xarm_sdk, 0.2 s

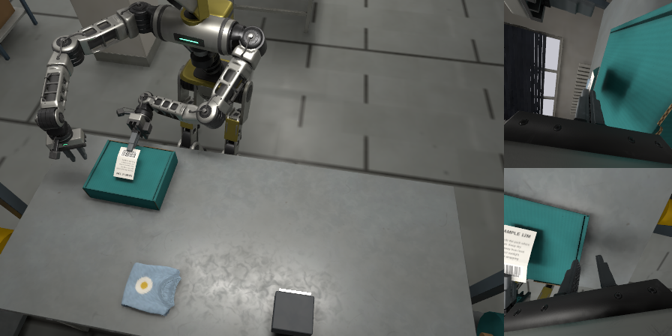R 578 -253 162, 0 0 -100, 55 -83 0, 30. L 476 -108 141, 98 12 -17, -17 -2 -98, 0. Base. Camera 1050 564 1207, -51 -18 -84, -33 94 0
right.set_servo_cartesian([578.0, -252.9, 162.0, -179.8, 0.2, 33.6])
right.set_gripper_position(231)
left.set_servo_cartesian([475.7, -107.9, 140.6, -100.0, 0.0, -82.8])
left.set_gripper_position(2)
base.move(0.0, 0.0, 0.0)

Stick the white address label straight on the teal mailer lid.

right.set_servo_cartesian([580.1, -252.3, 161.0, -180.2, -0.2, 32.6])
right.set_gripper_position(254)
left.set_servo_cartesian([475.5, -108.9, 137.6, -100.0, 0.0, -82.8])
left.set_gripper_position(27)
base.move(0.1, 0.0, 0.0)
